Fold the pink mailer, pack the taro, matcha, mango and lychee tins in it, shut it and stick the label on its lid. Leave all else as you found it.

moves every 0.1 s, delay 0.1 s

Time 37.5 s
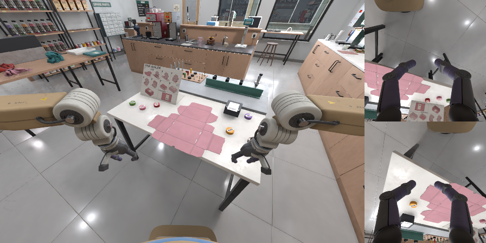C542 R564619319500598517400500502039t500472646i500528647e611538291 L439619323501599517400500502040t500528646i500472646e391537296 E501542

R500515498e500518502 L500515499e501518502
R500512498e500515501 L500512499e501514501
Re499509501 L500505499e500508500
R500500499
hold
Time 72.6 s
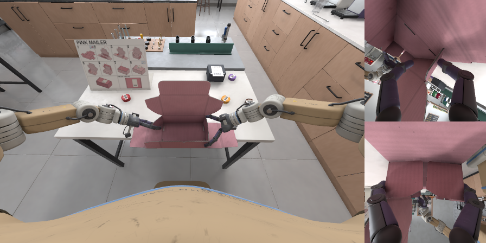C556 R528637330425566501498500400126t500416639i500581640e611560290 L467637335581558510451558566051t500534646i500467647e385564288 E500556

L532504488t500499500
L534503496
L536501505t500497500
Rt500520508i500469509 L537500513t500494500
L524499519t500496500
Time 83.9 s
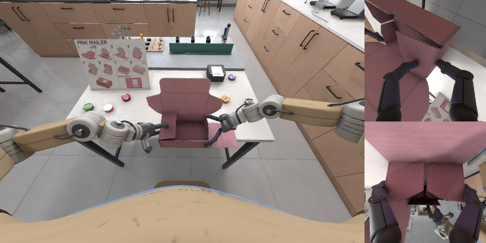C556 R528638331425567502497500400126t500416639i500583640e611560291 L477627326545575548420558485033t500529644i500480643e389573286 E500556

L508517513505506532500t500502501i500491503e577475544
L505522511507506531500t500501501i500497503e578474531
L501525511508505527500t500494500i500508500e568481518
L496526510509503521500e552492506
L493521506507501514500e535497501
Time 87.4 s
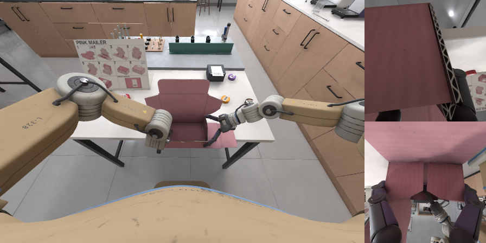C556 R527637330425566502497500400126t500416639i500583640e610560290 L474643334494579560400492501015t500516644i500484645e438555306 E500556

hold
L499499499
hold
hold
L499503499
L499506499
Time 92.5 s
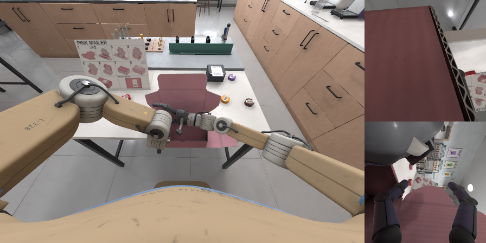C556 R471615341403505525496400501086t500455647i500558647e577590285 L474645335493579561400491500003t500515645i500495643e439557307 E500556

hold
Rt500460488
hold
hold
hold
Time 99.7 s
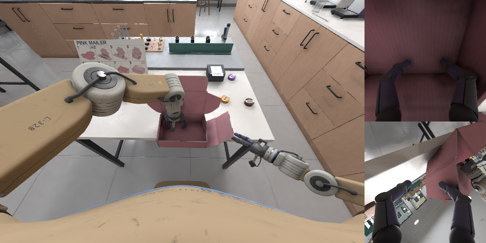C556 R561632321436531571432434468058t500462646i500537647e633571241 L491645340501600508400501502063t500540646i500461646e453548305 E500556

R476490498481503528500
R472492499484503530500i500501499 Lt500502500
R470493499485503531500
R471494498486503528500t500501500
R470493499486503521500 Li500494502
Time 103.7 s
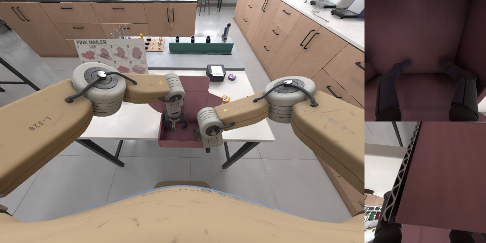C556 R529642335508580560400508503022t500482644i500521645e566557305 L492645340501600509400501502053t500535645i500466645e454548304 E500556

Rt500512495i500473490 Lt500495500i500506500
Rt500514494i500474489 Lt500516503i500477505
Lt500521504
Rt500516493i500473488 Lt500523503i500478503
R501502498t500517493i500472488 Lt500519502i500482502
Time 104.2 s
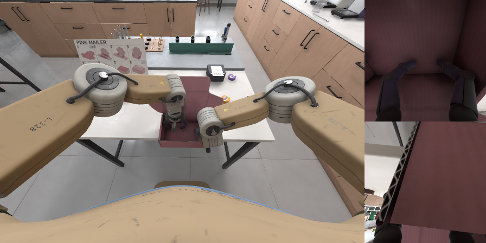C556 R529643335508580560400508503020t500482644i500519644e566557305 L492645340500600509400500502048t500535645i500470645e455548304 E500556

R500501498t500517493i500472488 Lt500515500i500485501
R498501497t500519492i500471487 Lt500510500i500487501
Rt500520491i500472486 Li500488501
R497500498t500521491i500475487 Lt500501500
Rt500521490i500476487 Lt500498500
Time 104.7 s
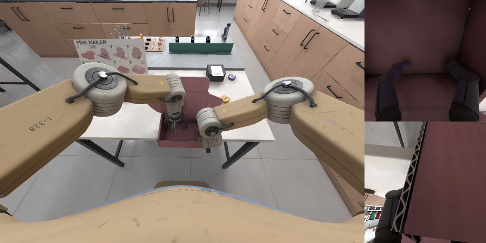C556 R530643334509580560400509503003t500488643i500507642e565557305 L492645340500600509400500502076t500550646i500458646e454548304 E500556

Lt500496500i500494502
R497500498t500521489i500474485 Lt500494500
R497501498t500520490i500475486 Lt500493499i500495502
R497503498t500518491i500478488 Lt500493499i500496502
R498505498t500517492i500479489 Lt500494500
R499507498i500481490 Lt500496500i500497502
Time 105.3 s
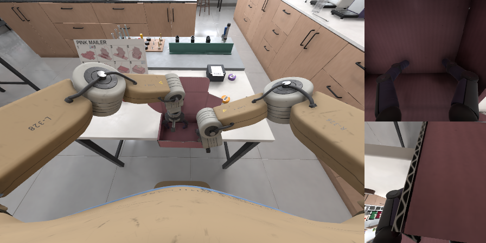C556 R530643335509580560400509503003t500488643i500508642e565557305 L492645340501600509400501502070t500543646i500457646e454548305 E500556

R499508498t500516493i500482491 Lt500496500i500498502
R499508498i500481490
Rt500516493i500481491 Li500500501
Rt500516493
Li500501501
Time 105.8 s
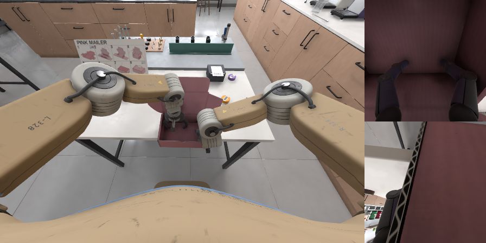C556 R530644335509579560400509503003t500487644i500507641e565558305 L492645340502600509400501502067t500540646i500456647e454548305 E500556

Rt500515493i500483492 Lt500499500i500502501
R500504498t500507497i500492497
R501502498t500499500i500500501 Li500503501
R502499498t500498500i500502500 Li500504501
R502496498t500496500i500503500
R501495498t500488501i500512501 Li500505501
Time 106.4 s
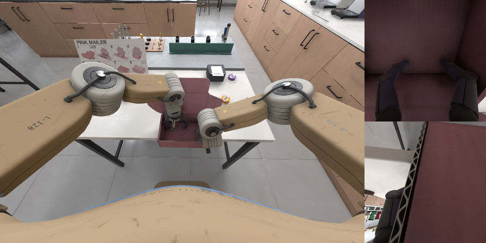C556 R530644335509580560400509503007t500486644i500510643e566558305 L492645340502600508400501502067t500540646i500457647e454548305 E500556

R501494498t500489502i500516503e499492502
R501480495496500501500t500491501i500516503e499474506 Li500506501
R500459488490500503500t500496501i500508502e507455509
R503451486488496504500i500503501 Lt500498501i500507501
R507453487491489505500t500499501
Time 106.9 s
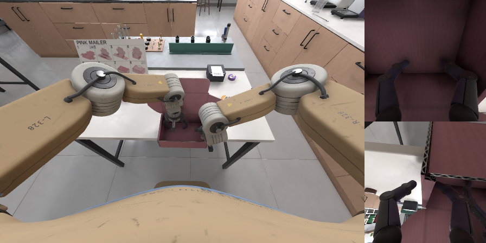C556 R531635332507584554400507502038t500473645i500527646e567547307 L492645340502600508400501502067t500541646i500457647e454548304 E500556

R511466492497481507500t500499500 Li500508500
R514481496503474508500
R515489498507471508500 Li500508500
R516490499509470508500 Li500509500
R516489501509470508500
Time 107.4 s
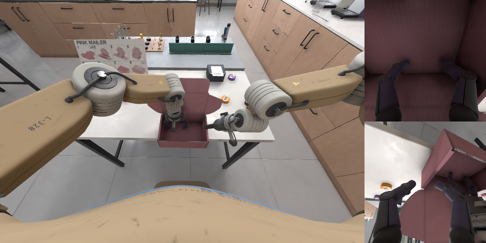C556 R536620328478584549406495465040t500471646i500528646e601540301 L492645340501600508400501502067t500541646i500458647e454548304 E500556

R517488502510468509500
R518488503511464510500 Li500509500
R521487506513461511500
R520488513512464511500e512496483 Li500510500
R519490522510470509500 Lt500496499
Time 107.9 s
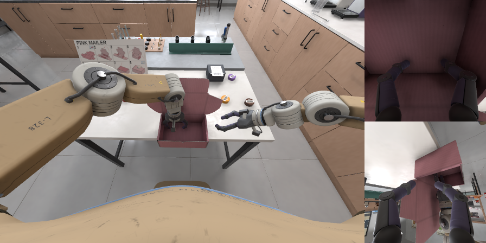C556 R545615329437569535446495416040t500471646i500528646e630545274 L491645340501600509400501502067t500542647i500458647e453548305 E500556

R514494538506482505500
R506497547
R482498531 Li500510500
R462499507 Li500511500
R470499487 Lt500496500
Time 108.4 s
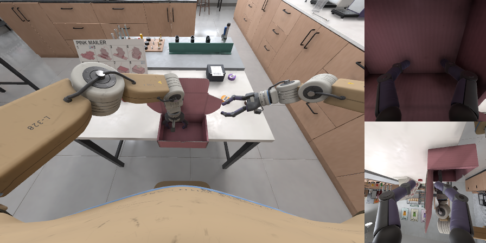C556 R548612346423561521474500403040t500471646i500528646e623544283 L491645340501600508400501502065t500541646i500459646e453548304 E500556

R488498475
R496498471
R494499471500500501500 Li500511500
R488499474 Li500511500
R483498477500500500500t500503500
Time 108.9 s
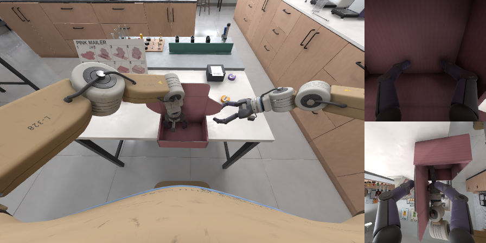C556 R539612336423561522473500404042t500469646i500528646e625546280 L492645340501600508400501502064t500541646i500459646e453548304 E500556

R478498482500502500500t500504500e498502502
R474498488500505500500t500505499e494503507 Lt500496501i500511500
R471499495500509500500t500506499e490506511
R471499501500512500500e486508514 Lt500497501
R471499508500515500500 Lt500498500i500504500
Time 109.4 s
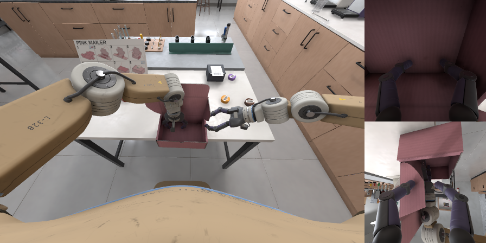C556 R528612329426561528465500406041t500471646i500528646e624548282 L491645340501600509400501502057t500539646i500466646e453548305 E500556

R473499513500516500500 Li500500501
R477499517500516500500 Lt500499500i500497501
R480499520501516500500 Li500495501
R485499522501512500500t500499500 Li500494501
R490498522500508500500 Lt500500501i500492502
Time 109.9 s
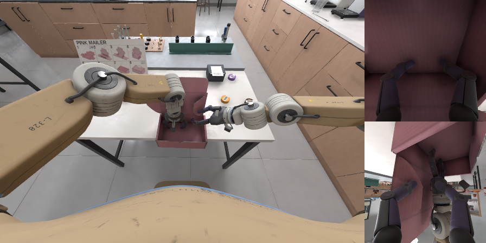C556 R516612337437561548439500420037t500475645i500528646e613553291 L491645340500600509400500502053t500539646i500469646e454548304 E500556

R493498521500506500500t500498501 Lt500501501i500491502
R494498520501505500500t500497501 Li500489502
R496499512501503500500t500496501 Lt500502501i500488502
Rt500495501 Lt500503500i500487501
Rt500494501 Lt500504500i500487501
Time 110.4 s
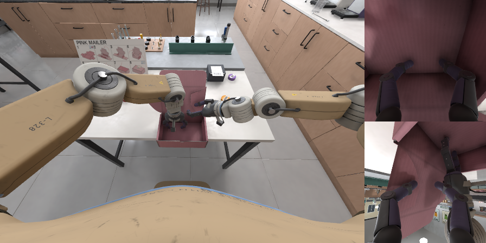C556 R513612347442561555431500428036t500475645i500528646e607554295 L491645340500600509400500502055t500538646i500466646e454548304 E500556

R501498498500499500500 Li500486501
R508498485500492500500t500494501 Lt500505500i500485501
R516499470500485500500t500494502e527493483 Li500486502
R520500461500482500500t500495501e530491479 Lt500506501
R519499458499483499500t500491501i500505501 Li500486502
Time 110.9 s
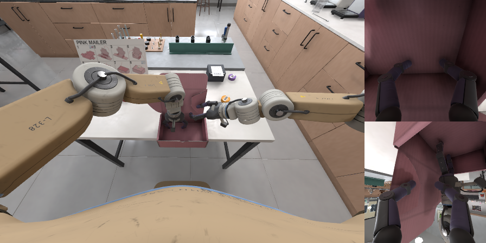C556 R517612341437561549439500421041t500471646i500528646e613552292 L491645340500600509400500502059t500539646i500463646e454548304 E500556

R515498451494492491500t500492500i500505500 Li500485502
R511497448490502484500t500497500i500504500
R507498466493503487500t500502499 Lt500503500i500486501
Rt500504499
hold
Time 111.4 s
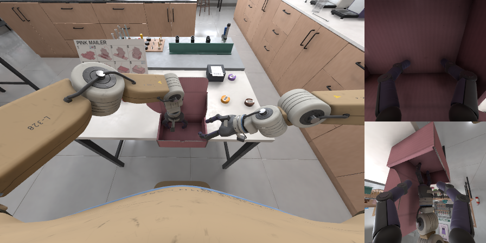C556 R524612318443573536447500415053t500463647i500533647e618544289 L491645340501600509400501502066t500542646i500458647e453548305 E500556

R500499498 Lt500502500
Lt500501500i500491501
hold
L499501496
L499485493t500500501i500492501
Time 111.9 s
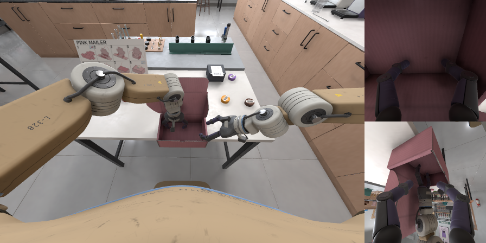C556 R524612318443574535448500415050t500466646i500533647e618544289 L491645340501600509400501502068t500543646i500458647e453548305 E500556

L498467489501500501500t500498501
L496454480503500501500t500498500i500505500
L493452470503501501500i500509499
L484454468503506500500t500499499
L474462472503513500500i500505499
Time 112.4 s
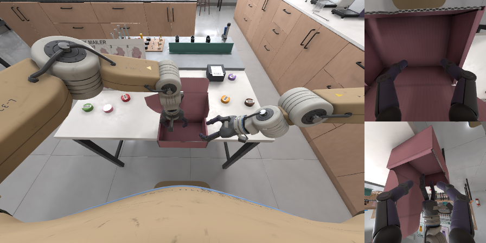C556 R524612317443574535448500415050t500466646i500533647e618543289 L490628331500599512400500503069t500541646i500455647e443535308 E500556

L461470478503522500500e451474500
R497499500498503499500t500493500i500507500 L454477483503528499500e440479496
R490500500491515495500 L462487492506527495500e438491492
R484501502484527491500t500495500 L475495502509523490500e441503488
R481501505481534489500 L480498506511522487500
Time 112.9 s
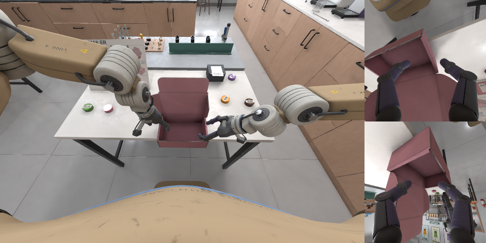C556 R523612317448578535440496420060t500461646i500537647e611541294 L472614322511597520409502541064t500540646i500460646e415524307 E500556

R480501506479538487500 L480498507512523485500
R480502510479538486500e420477516 L480498507512523485500
R481506516479538486500e428489507 L480498507513524485500
R485516525482531489500e440505501 L481498508513524485500
R490528533486523492500e450516499 L482498508513522485500
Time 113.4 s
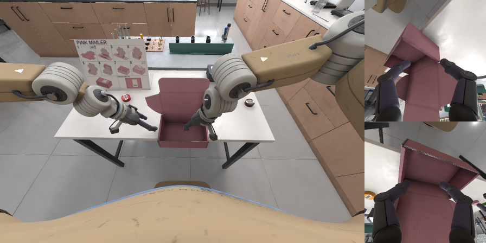C556 R514616323489597522403494478063t500460646i500539647e571528307 L463613327546585527436510577064t500540646i500460646e382534292 E500556

R495537536491515496500e456523495 L484497511513522485500
R499545531e467532495 L484498513513523485500
R501545521e479537494 L486499517511519488500
R502538509 L489499525507511493500
R503528502 L493499533503505497500
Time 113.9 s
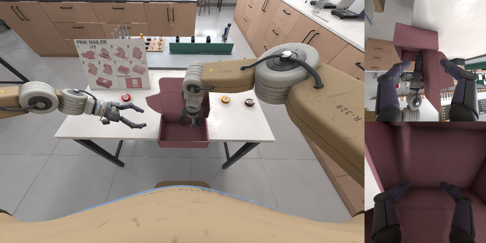C556 R511637338500600507400500502063t500460646i500539647e551541305 L455612334576563519474502597064t500540646i500460646e371542279 E500556

R503520500 L495499538
R502513499 L509499530
L532499512
Ri500502501 L537499495
L519499481
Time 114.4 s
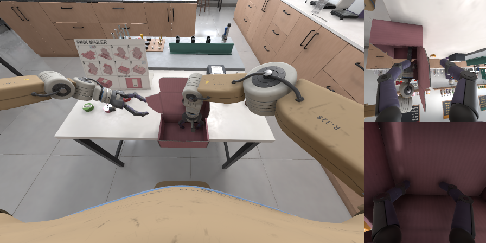C556 R512645340500600508400500502063t500459646i500538646e549548304 L458612349578560516479501598064t500540646i500460646e381544290 E500556

Ri500503502 L505499473
L504498471
Rt500501501 L509498472e492498492
Ri500504502 L514499475
L519499479500499500500
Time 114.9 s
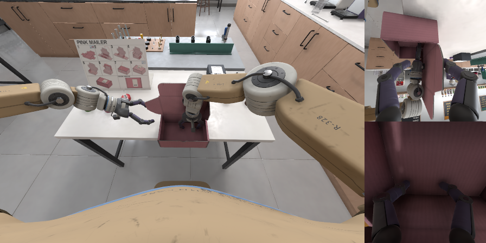C556 R511645340500600508400500502063t500459646i500538646e549548304 L465612337578560518478500598066t500543646i500460646e376545286 E500556

R502506499i500505502 L524499484500497500500t500496500
L528498491500493500500t500495500
Rt500502501 L530499497500490500500
Ri500506502 L530499504500487500500t500496500
Rt500502500 L528499509500484500500t500496501
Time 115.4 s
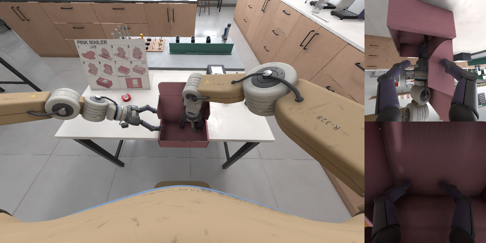C556 R512645340500600508400500502063t500459646i500538646e549548304 L476612331575560526467500595065t500541646i500460646e379547288 E500556

Ri500506502 L526499514500483500500
Ri500507502 L523499519500484500500
L518498522501487500500t500499500e524502517
L513498521501490500500t500501500
L509498522501493500500t500502500
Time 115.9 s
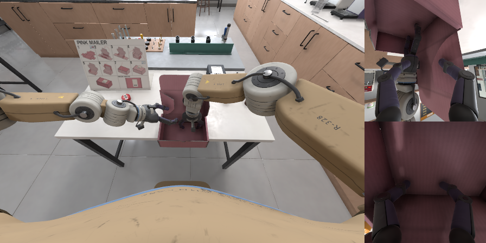C556 R511645340499600508400499502063t500460646i500539647e548548305 L488612339565561546442500582061t500537646i500460646e389551296 E500556

Ri500507501 L507499521500495500500t500503500
Ri500508501 L505499516500496500500t500504500
L503498508t500505500
hold
Lt500507500
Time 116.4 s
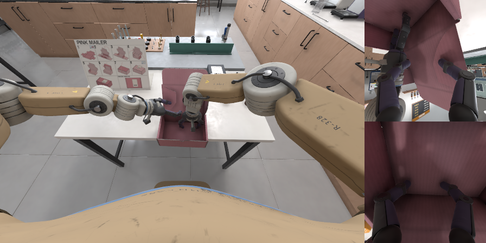C556 R511645340499600509400499503063t500461646i500540646e548548304 L490612348560560552435500576060t500536646i500460646e395551300 E500556

Rt500499500 L496499492500504500500
L487499477500512500500t500507500
L481499466500517500500t500506501
Rt500498501i500506502 L479499462500518500500
Ri500506502 L481499456497513505500t500496500i500505500e478487485
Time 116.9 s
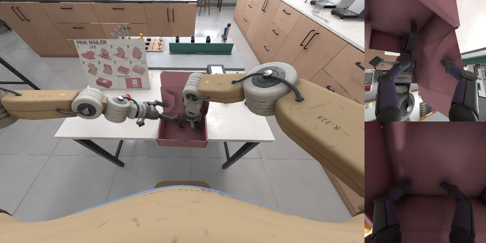C556 R511645340499600509400499503063t500461646i500541646e548548304 L486612340567560543446500584066t500543646i500460646e387550295 E500556

L485498446492503514500t500490500e495475500
L490497456492497515500t500494500i500505500e506474509
L494498478496498509500t500495500i500504500e506486506
L498499493t500496499i500506499
Rt500497501i500506501 L500499498499500501500t500488498i500518497
